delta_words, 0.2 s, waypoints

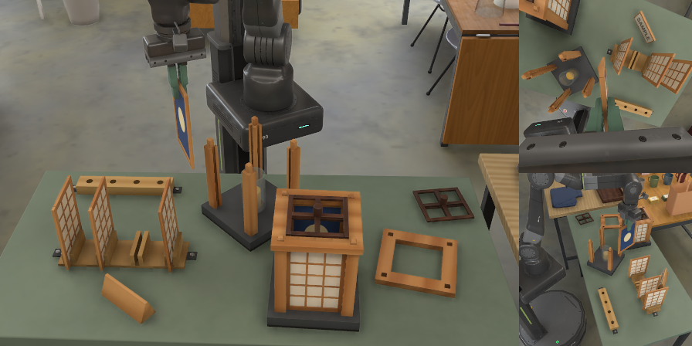R -172 624 1111, 0 100 0, -94 0 -35, 5. Base. Camera 1013, -1 60 80, 100 2 0

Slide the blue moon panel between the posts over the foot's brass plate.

R right 43 up 10 away 25 ccw 4 close 1
